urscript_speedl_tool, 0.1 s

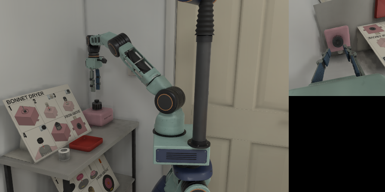R -299 302 1553, 1 100 1, -31 2 -95, 52. Base. Camera 527, 0 22 97, 100 0 0

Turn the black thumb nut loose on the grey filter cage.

speedl(in_tool([0.002, 0.003, 0.023, 0.00, 0.00, 0.00]), a=5)
rq_move(160)
set_base([0.000, 0.000, 0.00])
